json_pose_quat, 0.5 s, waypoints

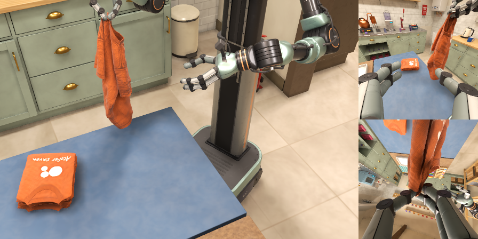R 591 -75 549, 53 58 -62, -84 48 -27, 0, tips 0 -11 145, 12 1 146, -12 0 147. L 560 207 448, 54 -77 -34, -82 -57 0, 69, tips 0 44 146, 12 -43 147, -12 -43 147. Base. Camera 1324 780 1162, -57 -45 -68, -63 78 1
{"right": {"position": [0.591, -0.075, 0.549], "rotation": [0.426, -0.501, 0.746, 0.106], "gripper": 0.000, "thumb": [0.000, -0.011, 0.145], "index": [0.012, 0.001, 0.146], "middle": [-0.012, 0.000, 0.147]}, "left": {"position": [0.560, 0.207, 0.448], "rotation": [0.264, 0.727, -0.378, 0.508], "gripper": 0.069, "thumb": [0.000, 0.044, 0.146], "index": [0.012, -0.043, 0.147], "middle": [-0.012, -0.043, 0.147]}, "base": [0.000, 0.000, 0.000]}

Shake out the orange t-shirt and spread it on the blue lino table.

{"right": {"position": [0.591, -0.074, 0.549], "rotation": [0.425, -0.501, 0.746, 0.105], "thumb": [0.000, 0.017, 0.129], "index": [0.012, -0.021, 0.133], "middle": [-0.012, -0.022, 0.133]}, "left": {"position": [0.560, 0.208, 0.448], "rotation": [0.265, 0.727, -0.378, 0.508]}}
